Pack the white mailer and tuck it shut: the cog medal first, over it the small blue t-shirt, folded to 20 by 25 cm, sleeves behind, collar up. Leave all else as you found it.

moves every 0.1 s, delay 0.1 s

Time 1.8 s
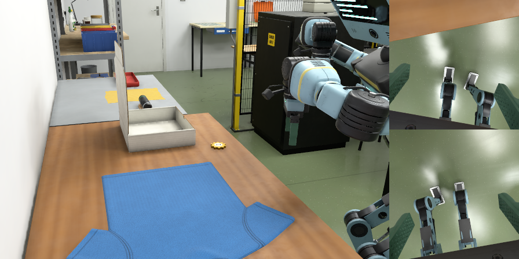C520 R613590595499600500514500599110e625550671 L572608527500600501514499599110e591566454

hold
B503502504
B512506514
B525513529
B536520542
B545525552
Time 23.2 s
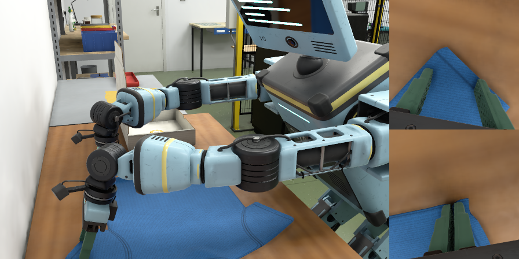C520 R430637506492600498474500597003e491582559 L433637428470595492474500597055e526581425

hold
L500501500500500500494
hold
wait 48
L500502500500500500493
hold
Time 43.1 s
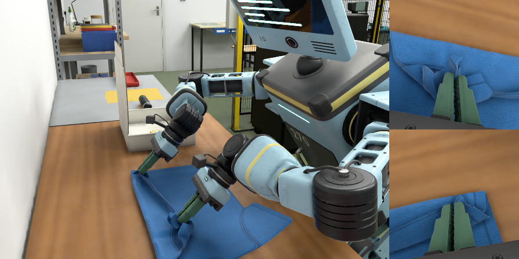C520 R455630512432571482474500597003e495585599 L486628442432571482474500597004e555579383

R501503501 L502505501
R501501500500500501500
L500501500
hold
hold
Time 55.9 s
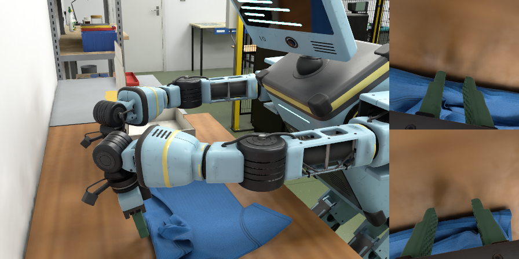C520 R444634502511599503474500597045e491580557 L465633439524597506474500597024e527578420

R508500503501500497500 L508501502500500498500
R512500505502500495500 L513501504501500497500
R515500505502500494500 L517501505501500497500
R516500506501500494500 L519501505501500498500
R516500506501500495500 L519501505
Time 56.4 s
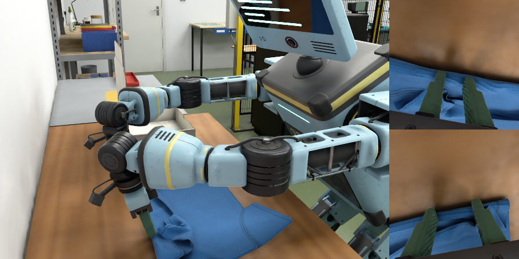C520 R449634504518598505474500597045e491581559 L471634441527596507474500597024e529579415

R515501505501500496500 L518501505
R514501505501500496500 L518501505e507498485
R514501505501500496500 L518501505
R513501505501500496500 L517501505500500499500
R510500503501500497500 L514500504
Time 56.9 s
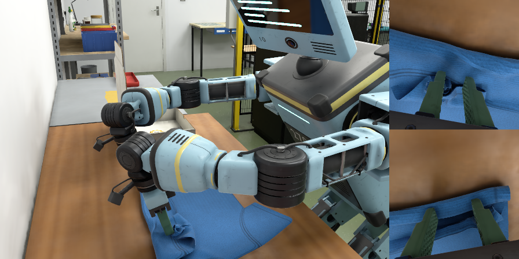C520 R457634507525597507474500597045e490583565 L480634443528596507474500597024e534579406

R506500502501500498500 L510501503
R503500501 L505500501
R501501501500500499500 L502500501
hold
R500500500
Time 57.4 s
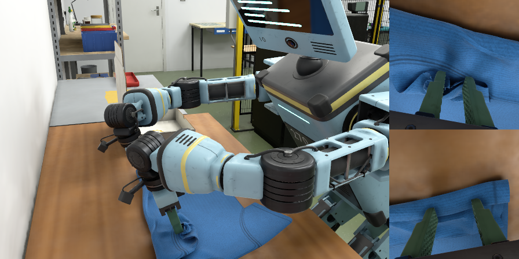C520 R460634508528596508474500597045e490584566 L485634445528596507474500597024e536579403

hold
hold
R498500499500500501500 L503500501
R496501499499500502500 L506501502
R492501498499500504500 L510501502
R489502497499500505500 L513501503
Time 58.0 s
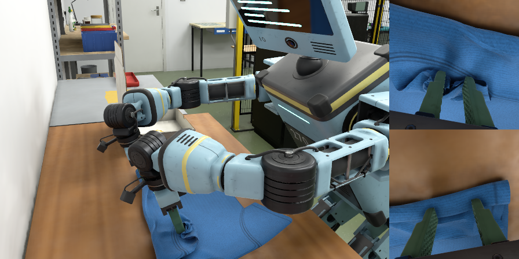C520 R459635508527596507474500597045e490583566 L486634445528596507474500597024e537579402

R488501496499500506500 L514500504
R488502496498500506500 L514500504
R486502497498500505500 L514500504
R485502496498500505500 L514501504
R485500495499500505500 L513501503
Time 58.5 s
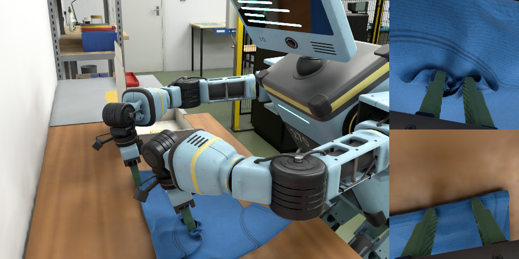C520 R453635506518598505474500597045e490583565 L493634447528596507474501597024e540580398

R486500496499500505500 L512500503
R488500497499500504500 L510500503
R491501498499500503500 L507500502
L504500501
hold
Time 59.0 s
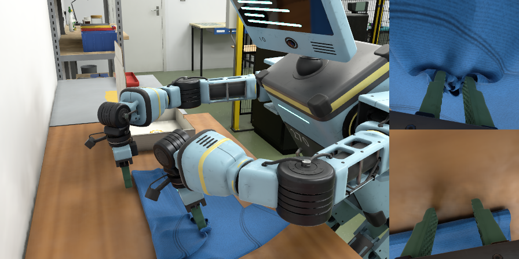C520 R446636504510599503474500597045e490582562 L499635448528596507474501597024e542580395

R500500500
hold
hold
R500498500500500501500 L500500500500500502500
R500495500 L501499500499500505500
R500491501500500501500 L502498501498500508500
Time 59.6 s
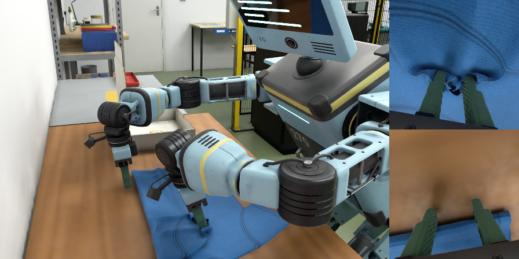C520 R446635504509600502475500597045e490582562 L499634448526596507474500597024e542580394

R501488501499500502500 L503498501498500510500
R501487501 L505498501497500511500
R502486501499500502500 L506498502497500511500e509493491
R502486502500500502500 L507499502497500511500e510493490
R503485503500500502500e500489510 L507499502497500511504
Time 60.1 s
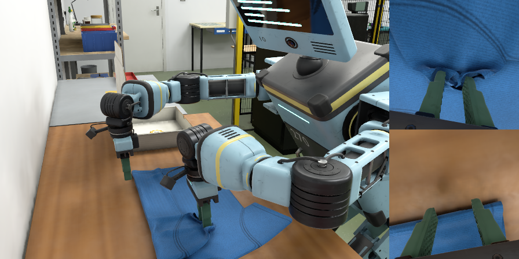C520 R446628505506600501475500597045e490579565 L502633449507600502474500597024e547578390

R507483504499500502500 L509499502497500510500
R511481506499500503500 L511499503498500509504
R516482508 L512499504498500508500
R518485509499500502500 L512499503498500507503
R518487509 L512498503499500505500
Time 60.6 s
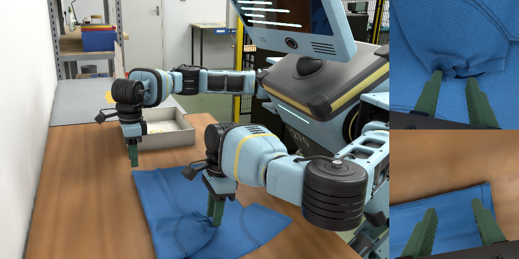C520 R452619508501600500474500597045e490574573 L507633451489599497474500597034e551577386

R519488510 L513498504499500503500
R520490511 L513497503
R520492511 L512497503500500500504
R518495509 L510497503
R513498507 L507498502
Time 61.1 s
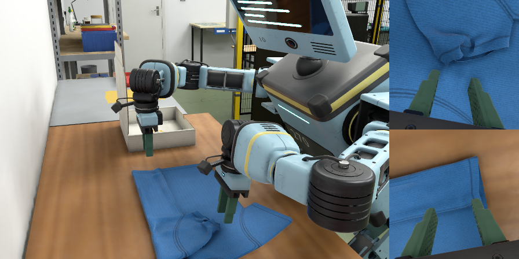C520 R463614513500600500474500597045e491572583 L514631452485599496474500597038e553576384

R506499504
R502500501
L500500500
hold
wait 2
B495500500
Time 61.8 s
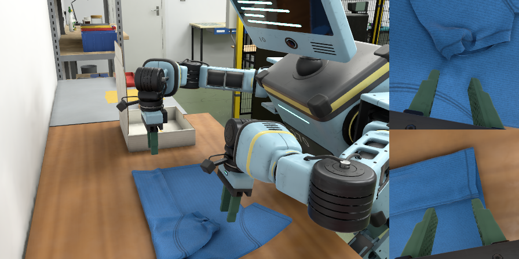C520 R465613514500600500474500597045e491572586 L515631453485599496474500597038e553576384

B483500500
B470500500
B463500500
B468500500
B483500500
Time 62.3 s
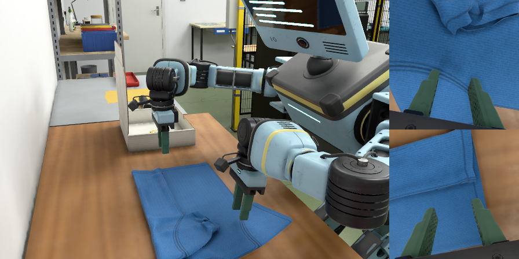C520 R476613517500600500474500597045e502572589 L526631455485599496474500597038e563576387

hold
hold
hold
hold
hold
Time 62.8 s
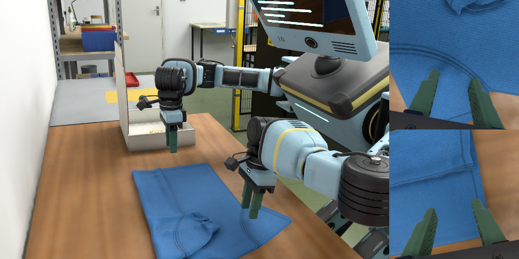C520 R479614518500600500474500597045e506572590 L529631456485599496474500597038e567576388

hold
hold
hold
R502500501500504500500 L502498500500496499500
R505501503500508500497 L504496500501492499500
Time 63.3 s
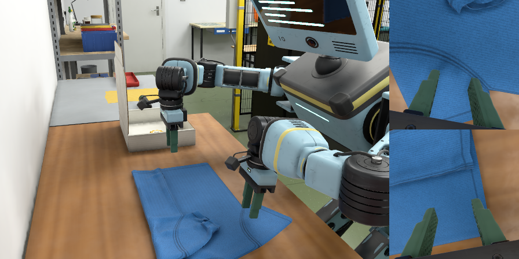C520 R480613518500600500474500597045e506572590 L529631456485599496474500597038e567576388

R507502505500512500500 L506494500502488499500
R509502506500515500500 L509493499502485498500
R510503507500517500500 L510493499502483497500
R511504507500517500497 L510494500502483497500
R510504507500517500500 L509494500502483497500
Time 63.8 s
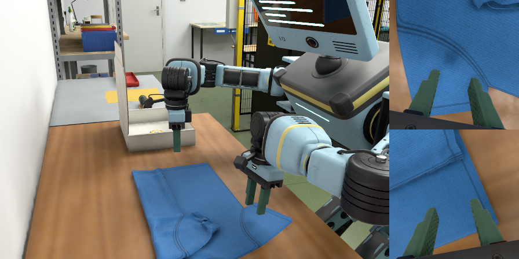C520 R484614521500600500498500600042e507572594 L533628456490599496452498588038e568575387

R510503507500517500500 L509495499502483497500
R510504507500517500500 L509496499502483497500
R510504507500517499500 L509496500502483497500
R510505507500517499500 L509497500502483497500e504496497
R510505507500517500500 L509498500502482497500
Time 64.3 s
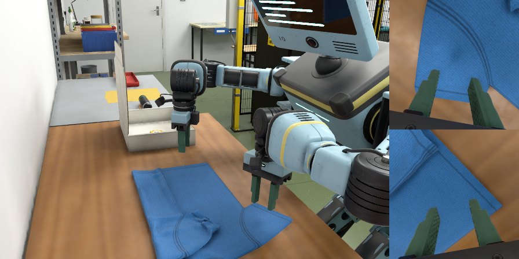C520 R489617524500600500529500596039e508574599 L538625456496600498427498568038e570574386

R510505506500517500500 L509499500501483498500
R510505507500518500500 L509500500501483498500
R510505507500518500500 L509500500501483499500
R510506507500517500500 L509500500500483500500
R510507507501517500500e503498509 L510501499500483500500
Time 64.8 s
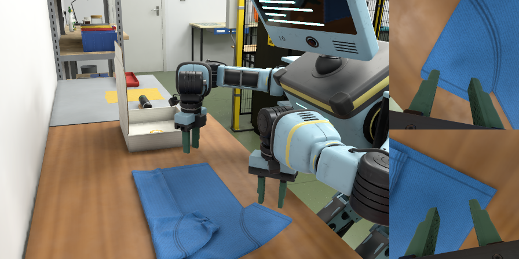C520 R494619528500600500559501581039e510575604 L543625456500600500409500541038e572574385

R510507508501517500500e503499508 L509502500500482500500
R510507507500517500500 L509502500500482500500
R510508508500518499500 L509502500500483500500
R510508508500517499500 L509503500500483500500e503498499
R510508507500517500500 L509504500500483500500e503496499
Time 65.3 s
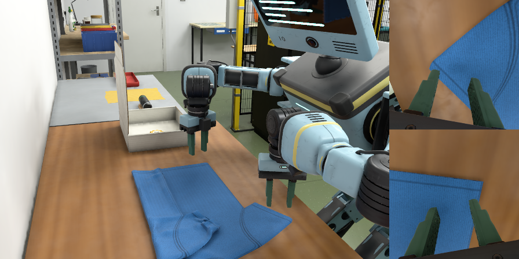C520 R500623532500600500582500558039e511576608 L548626456500600500400500509038e574574383

R510509507500517500500 L509504500500483500500e504500497
R510509507500517500500 L509504500500483500500
R508508507500514500500 L507504500500486500500
R506505505500510500500 L505504500500490500500
R503503502500505500500 L503502500
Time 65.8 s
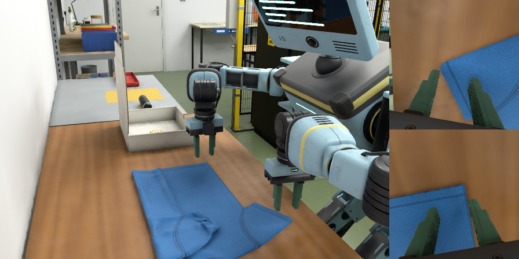C520 R505628536500600500595500530039e514578613 L553628456500600500402500479038e575574382

hold
R500500500
hold
R500500500500500500497 L500501500
R499503501 L500503500
R499507501 L500507501
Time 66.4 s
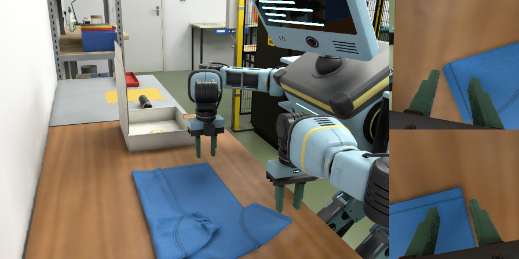C520 R506628536500600500597500526036e514579613 L553628456500600500403500475038e576575382

R499511501 L500511502
R499514501 L500514503
R499515501 L500515502
R499515501500500500497 L500515501
R499512500500500500497 L500512500
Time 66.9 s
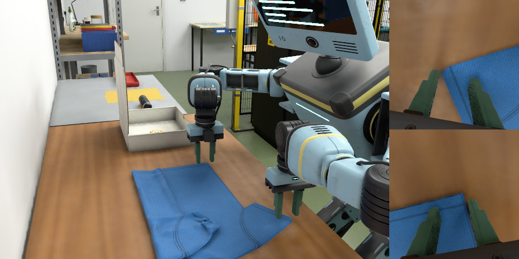C520 R505635537500600500597500526036e514582614 L553635457500600500403500475038e575579383

R500508500 L500508500
R501504500 L500504500
L500504500
R500504500
hold
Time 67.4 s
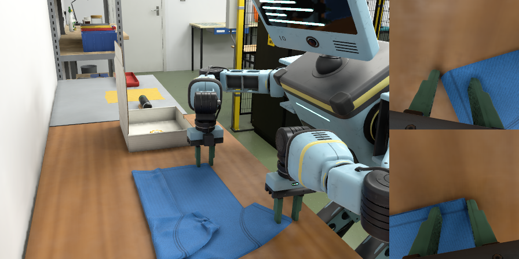C520 R505637537499600500597501526033e515583614 L553638457499600500403499475038e575580383

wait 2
R499504499500500499495 L499504500500499498493
R498504499500500499490 L497503499500499498490
R498504499 L497503499500500499493
R498504500500500499494 L497503499500500499490
R497504499 L497503499
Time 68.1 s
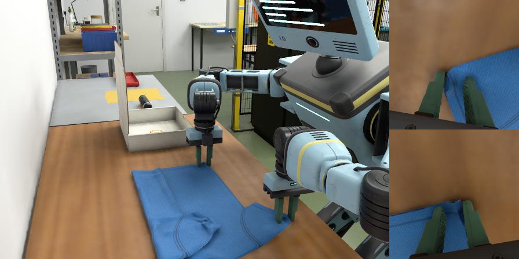C520 R504637537499600500597501526018e514583614 L552637456499600499403499474019e574580383

R498503499501500499494 L498503499501500499495
R497503499 L497503499
R497503499500500499496 L497503499500500499495e499498500
R497503499 L496503499
R497503500 L496503499500500499495
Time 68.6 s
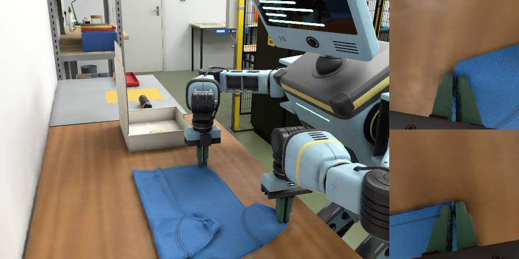C520 R503637536500600500597500526006e514583613 L551637456500600500403500474006e574580383

R496503499e499496498 L496503498
R496503499e499496498 L497503499
L498503499
hold
hold
R499501500500500499500 L498497499
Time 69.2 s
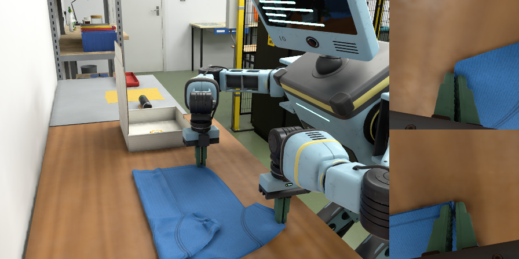C520 R502637536500600500597500526006e514582613 L549637456500600500403500474003e574580383

R499499500501500498500 L496490499500500499500
R498496500501500496500 L494482498500500498500
R498493499501500495500 L492476498500500498500
R499492499502500494495 L490474498501500497500
R498493499502500494500 L488475497501500497500
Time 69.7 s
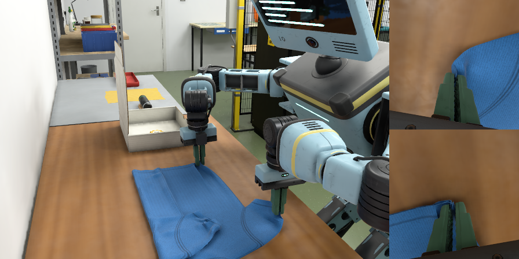C520 R501635536506600501596494526006e513582611 L547629455503600501404503474003e574576383

R497494499501500494500 L485477496501500496500
R497494500502500494500 L483479495501500496500e495487505
R497495499502500494500 L482481495501500496500
R496496499502500494500 L480482494501500496500
R496497499502500494500 L478486494501500496500
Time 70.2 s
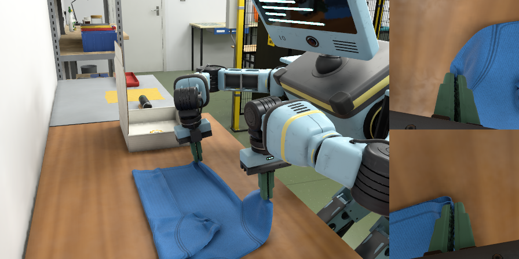C520 R500632535517598505595482526003e511580608 L538617453510599503404510474003e572570385

R496497499502500494500 L476489493501500496500
R495498499502500493500 L475493493501500495500
R495498498502500493500 L474496493501500495500
R495498498502500493500 L474498493501500496500
R495499499502500493500 L474499492501500496500
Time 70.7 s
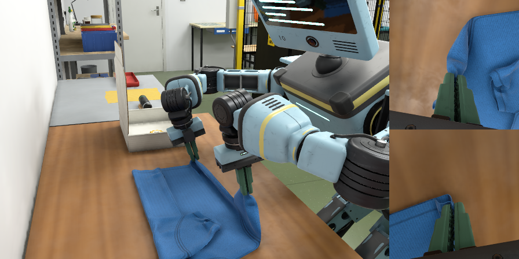C520 R497631535530595508592469525003e509580603 L525613449519598505405520474003e566569389

R495499499502500493500 L474499492501500495500e487498512
R495500499502500493500e496496489 L474501493501500495500e486493515
R495500499502500493500e496493489 L474504493501500496500e488492516
R495500499502500493500e497495488 L476508493501500496500e486498514
R495501498502500493500e497497488 L478512493501500496500e486505516
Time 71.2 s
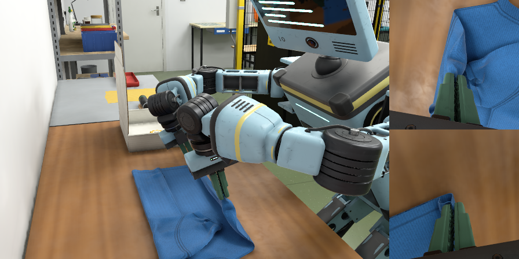C520 R495630534542590511587457524003e507579597 L511613445528596507408529475003e559567396

R495502499502500494500e497497488 L478516494501500496500e486508516
R495503499502500493500e497498487 L480518494501500496500
R495502499502500492500e497499485 L481518495501500496500
R496503499503500492500e498500485 L483520495501500496500
R496504499503500493500e497500483 L485521496501500497500
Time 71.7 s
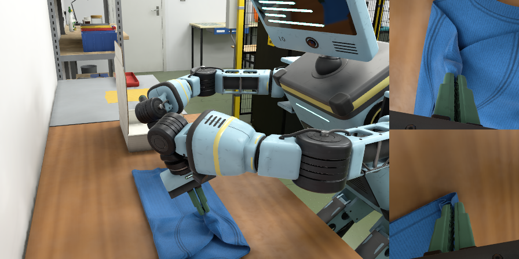C520 R492631533554583514580444522003e506578590 L500622442536593510410537476003e551571405

R497504499502500494500e498500486 L488519497500500498500
R498503499501500496500e499500491 L492514498500500498500
R499501500e499499495 L496507499
R500500500500500499500 L500503500
hold
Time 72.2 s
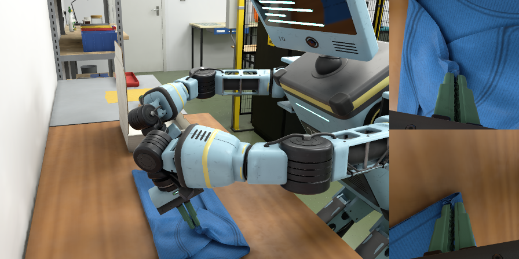C520 R491633533560578516575437520003e505578584 L495630441540591510412541476003e547576412

hold
hold
R498501500 L497500499
R496501499e500496496 L495501499
R495501499e499493493 L493502498
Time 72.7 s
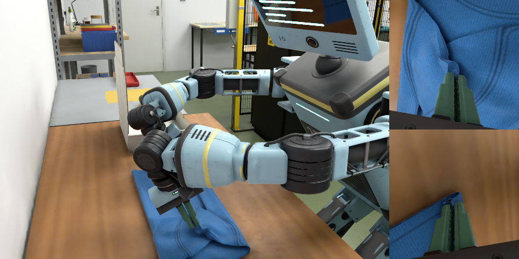C520 R490633533561578516575437520003e505578584 L495630441539591511412541476003e547576412

R493500498e499494491 L492502497
R493501498 L490502497
R493501498 L490502498
R494501499 L492502498
R496500499e500497495 L495501498
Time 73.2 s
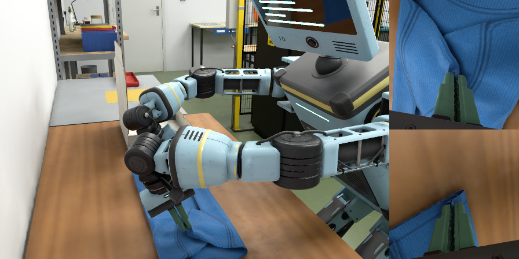C520 R487633532561578516575437520003e504576580 L490631440540591511412541476003e544577418

R498500499e500496496 L497501499
L499500500
hold
hold
R500500500500500502510 L500500500500500502510
R499499500499500505515 L499499500499500503515
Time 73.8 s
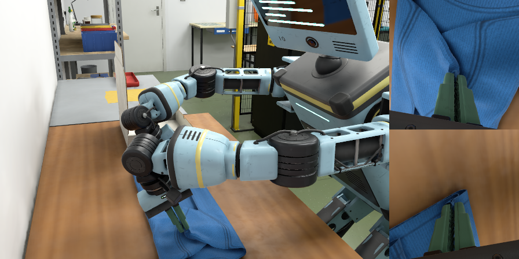C520 R486633532561578516575437520003e504575578 L489631439539591511412541476003e543577420

R498498500498500508500 L498499499499500505500
R497498499497500510508 L497499499498500506508
R495498499496500512500 L495499498498500508500
R493498498496500514503 L492499498498500509503
R489499497496500514500 L488500497498501510500
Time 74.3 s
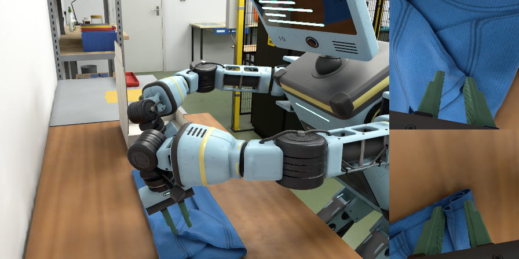C520 R484632531548587513584451523026e505572585 L488631439530595508408531475026e546575415

R486500496496500514500 L485501496497500510500
R483502495496500514500 L482501495497500511500
R482500495496500515504 L481500495497500511504
R484497495496500514500 L484496495497500510500
R486492495496500513500 L488491496497500509500
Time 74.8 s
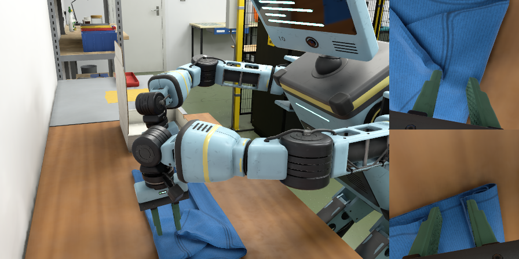C520 R477632529522597506594477525033e506568590 L479631437511599503404512474033e547574413

R490485496496500511500 L494483497498500507500
R494479496497500509504e504484507 L498477497499500505504
R499476496499500505500 L501473498
R501475494499500503500 L504474499
R502476492499500502500 L508476501
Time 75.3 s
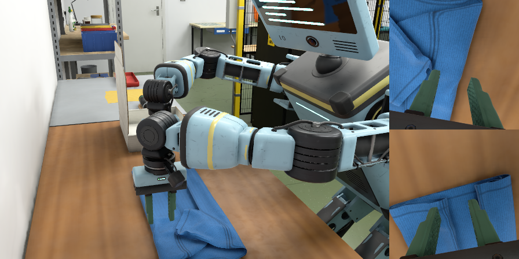C520 R472624527504600501597496526037e508561593 L476621435500600500403500474037e549568410

R502477490 L512477502
R504478488500500501500 L515478503
R504479487500500502503 L517480503500500500503
R503484489 L514485504
R502489492500500501500 L511490503500500499500
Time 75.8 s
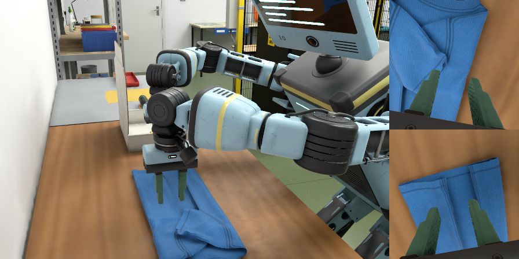C520 R474611521501600500597499526040e508556590 L483609436499600500403499474040e553562405

R501495496 L506495501
hold
hold
hold
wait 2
R503501500500496501500 L498501503500503500500
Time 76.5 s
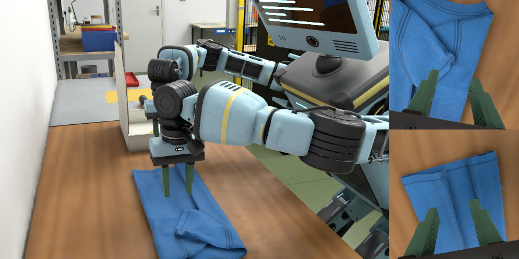C520 R474608519500600500597500526040e509554589 L486606437500600500403500474040e554561404

R507502500500492502500 L495502506500508500500
R511504499500488504500 L492503509500512500500
R514505498500485505500e503496508 L491504511500516500500
R516505497501483506500 L490505512500517500500
R516505496501483506500 L490506512500517500500
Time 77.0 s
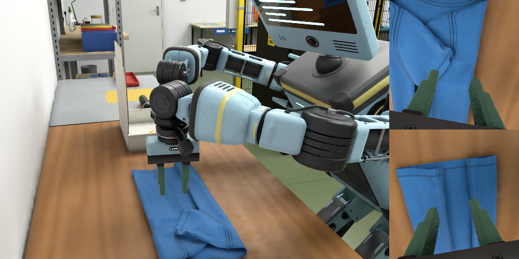C520 R479610519495600500591505542040e509554591 L483607440500600500400500491040e552562407

R515506495501483505500 L491505513500517500500
R515506495500483505500 L491506514500518500500
R514506493500483505500 L491506514500517500500
R513506492501483505500 L491506514500517500500
R512506491501483505500 L492506514500517500500
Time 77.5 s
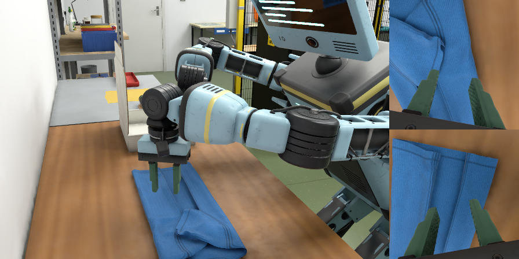C520 R487613516484599498572513568040e510554593 L478610447500600500403500523040e547564415

R511506490501483505500 L493506514500517500500
R510506489501483505500 L493507515500517500500
R509506489501482505500e500497494 L493507516499518500500
R508506488501482505500e499499492 L494507516499518500500e492500516
R508506487502483505500e498501490 L494507516499517499500
